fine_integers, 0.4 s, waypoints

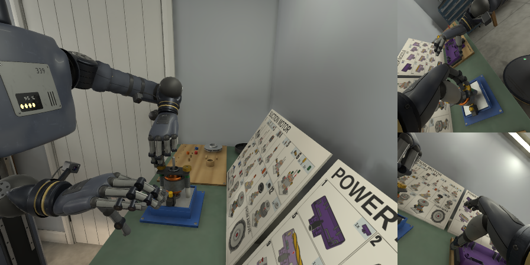R 413 -124 126, 76 11 -64, 65 -3 76, 96, tips 15 -12 123, 21 106 124, 4 106 125, -13 107 122, -28 104 102. L 386 81 139, 0 1 -100, -2 100 1, 8, tips 15 -35 124, 24 -60 126, 6 -55 123, -10 -40 66, -21 -39 60. Base. Camera 561 -421 372, -12 95 -28, 99 12 -1
41324,-12413,12618,17205,17549,9135,9600,1496,-1207,12305,2111,10569,12422,395,10636,12531,-1255,10674,12161,-2816,10439,10221,38611,8061,13910,-287,31385,82,781,1481,-3471,12436,2379,-5992,12581,592,-5512,12334,-960,-3967,6620,-2088,-3913,5957,0,0,0

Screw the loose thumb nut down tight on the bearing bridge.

41410,-12388,12619,17211,17558,9129,9600,1492,-1200,12307,2112,10562,12425,393,10631,12533,-1256,10666,12164,-2816,10434,10224,38730,7983,13666,13801,28245,-26,1102,1448,-3401,12430,2379,-5792,12481,670,-6377,12719,-964,-3972,6578,-2063,-3913,5965,-5,1,-7
